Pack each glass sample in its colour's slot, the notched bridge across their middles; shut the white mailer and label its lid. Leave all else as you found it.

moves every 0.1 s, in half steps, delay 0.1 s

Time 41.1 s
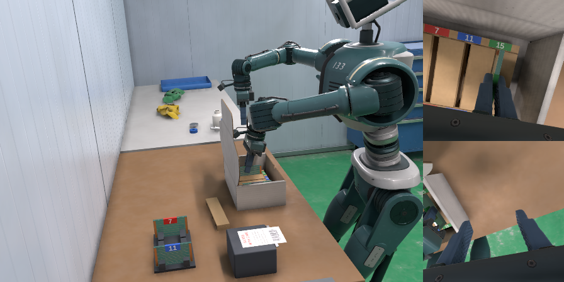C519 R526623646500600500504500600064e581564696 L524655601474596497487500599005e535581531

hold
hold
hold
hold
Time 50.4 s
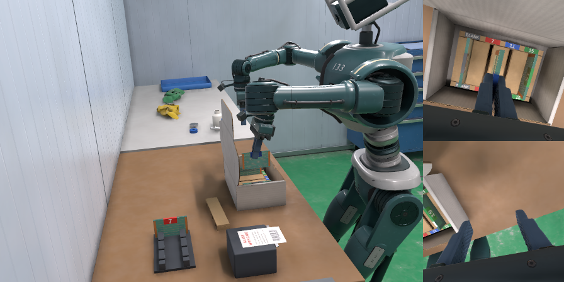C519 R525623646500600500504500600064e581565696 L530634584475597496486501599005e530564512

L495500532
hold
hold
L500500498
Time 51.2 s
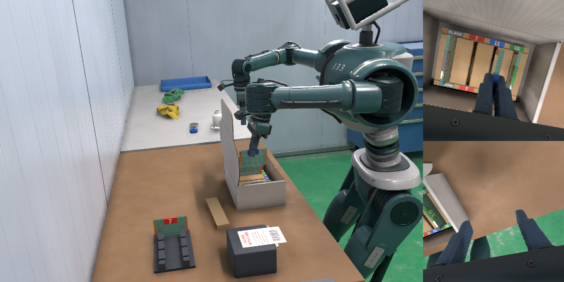C519 R526623646500600500504500600064e581565696 L528636590475597496486500599005e531566520

L490560497
L496556498
L498546500
L500538500
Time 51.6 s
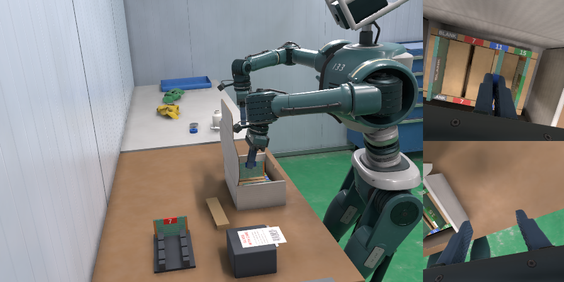C519 R525623646500600500504500600064e581565696 L526647590474597496486500599005e531573520

L502532500e502510504
L500532498
L500528500
L500518500
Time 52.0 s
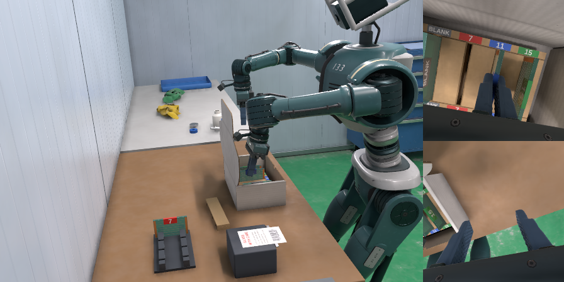C519 R525623646500600500504500600064e581565696 L526655590474597497486500599005e531576521

hold
L500504500500500500500
hold
L500504500500500500525
hold
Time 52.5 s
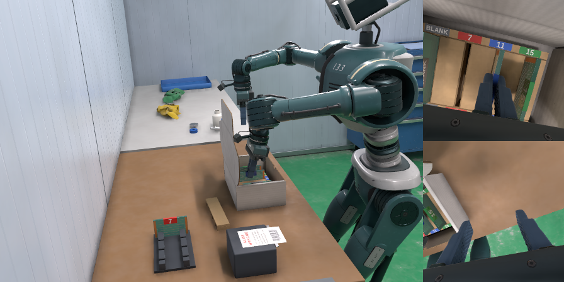C519 R526623646500600500504500600064e581565696 L526655590474597496486500599005e532577521

hold
hold
hold
hold
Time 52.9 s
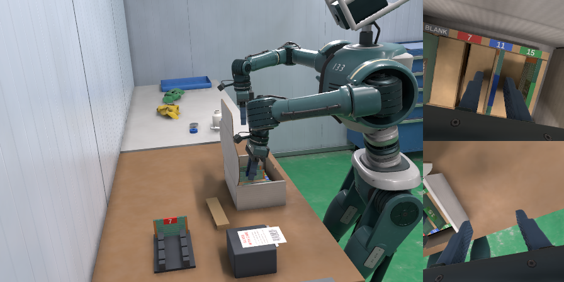C519 R526623646500600500504500600064e581565696 L526656590474597496486500599030e532577522

L500496500
L500476500
L503454494
L515434473
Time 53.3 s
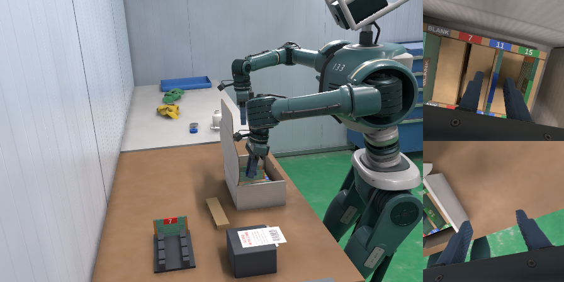C519 R525623646500600500504500600064e581565696 L526653590474597497486500599030e532577521

L528428449
L527448418e494456421
L521478398e500468405
L518494385
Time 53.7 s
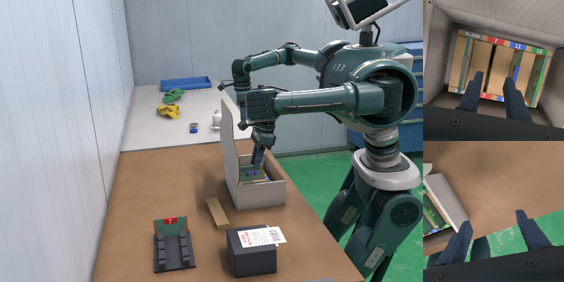C519 R526623646500600500504500600064e581565696 L531641577474596497487499599030e530568511

L517496383
L516496385
L516496385e538484389
L516498385e550486389
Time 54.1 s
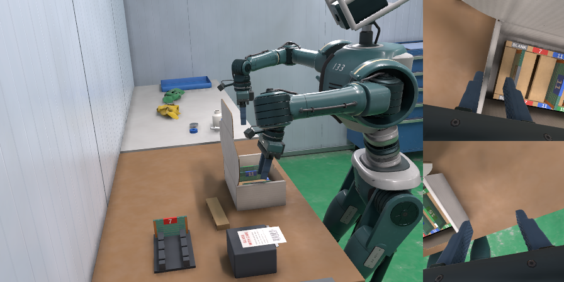C519 R525623646500600500504500600064e581565696 L534640553474596497486499599030e534565487

L515496385e563484384
L512496387
L502494388
L479502393
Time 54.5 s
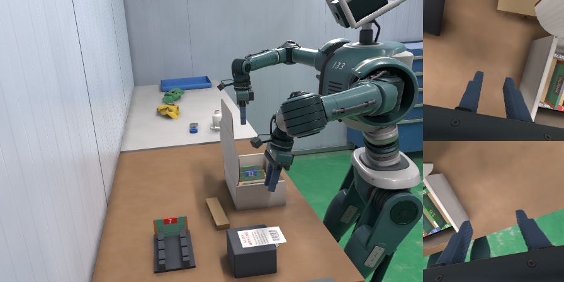C519 R526623646500600500504500600064e581564696 L537639529474596497487500599030e547562463

L448500406
L419502431
L399502453
L389502470500498500500e482490514
